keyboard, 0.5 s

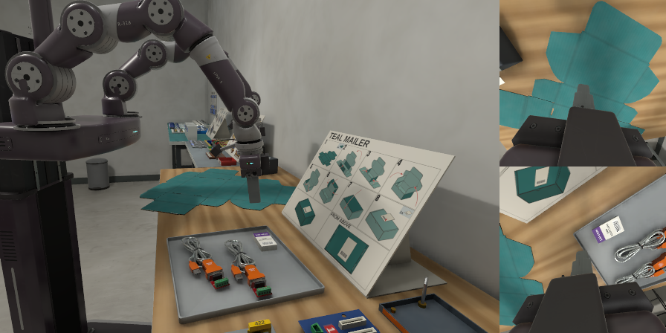R 20 252 735, 13 99 6, -4 6 -100, 0. L 31 228 1186, 12 99 -7, -4 -7 -100, 0. Base. Camera 355, 1 22 97, 100 -3 0

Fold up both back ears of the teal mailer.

R> w1 L> w1 B -69 126 -5.2
